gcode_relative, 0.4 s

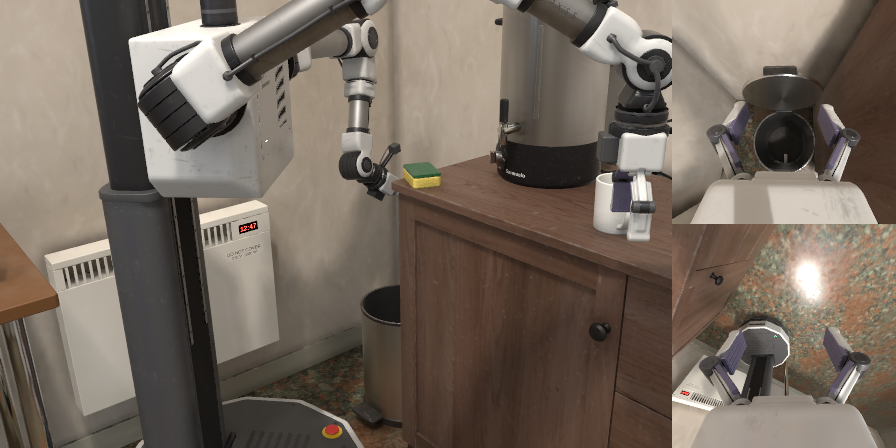R 679 -248 940, 0 0 -100, 0 -100 0, 96. L 318 633 674, 53 62 -58, 73 -68 -7, 86. Camera 450 -1175 1301, -17 92 -36, 99 16 -5

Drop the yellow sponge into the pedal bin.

T1 G91 G1 X-0.1 Y-0.1 Z0.0
T2 G91 G1 X-14.3 Y-47.1 Z48.6 A-3.2 B9.1 C13.5 S86.3
